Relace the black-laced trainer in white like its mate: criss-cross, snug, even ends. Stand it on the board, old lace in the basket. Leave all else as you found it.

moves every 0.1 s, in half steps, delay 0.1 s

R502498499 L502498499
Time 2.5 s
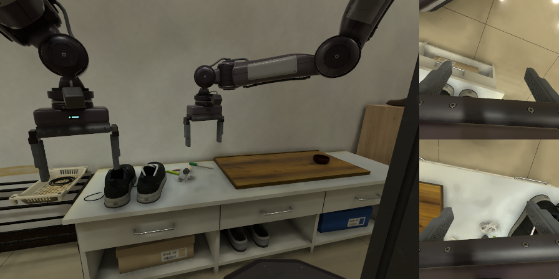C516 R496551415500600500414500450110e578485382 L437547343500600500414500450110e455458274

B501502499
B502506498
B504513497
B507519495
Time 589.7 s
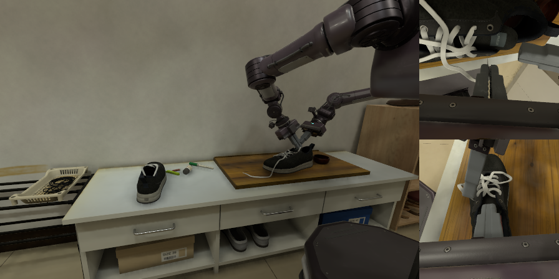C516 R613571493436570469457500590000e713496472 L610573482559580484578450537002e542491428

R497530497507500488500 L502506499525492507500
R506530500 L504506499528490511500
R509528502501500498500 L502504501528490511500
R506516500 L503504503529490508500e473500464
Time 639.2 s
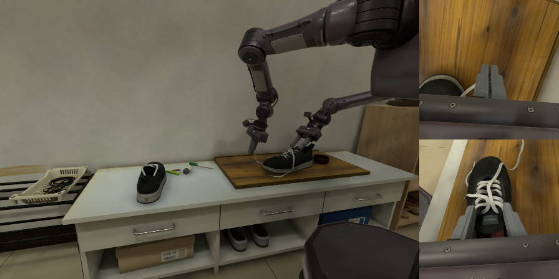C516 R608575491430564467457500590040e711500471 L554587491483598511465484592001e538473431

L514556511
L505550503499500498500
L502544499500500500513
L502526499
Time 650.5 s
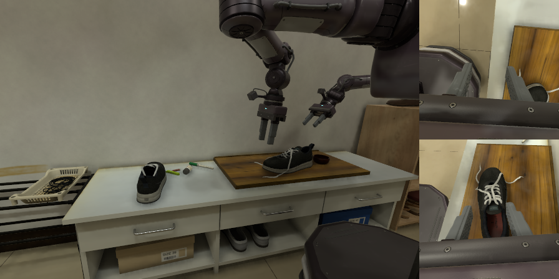C516 R624547496431564467457500590050e729487471 L550550423490599497475500597050e516464369

hold
hold
hold
hold
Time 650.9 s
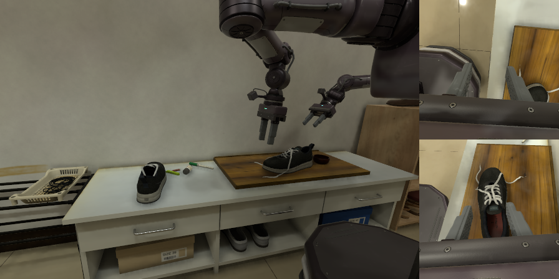C516 R624547496431564467457500590050e729487471 L550550423490599497475500597050e516464369

hold
hold
hold
hold
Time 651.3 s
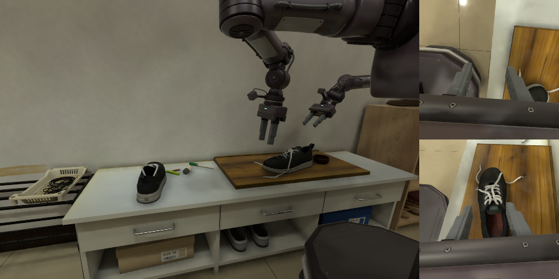C516 R624547496431564467457500590050e729487471 L550550423490599497475500597050e516464369

done
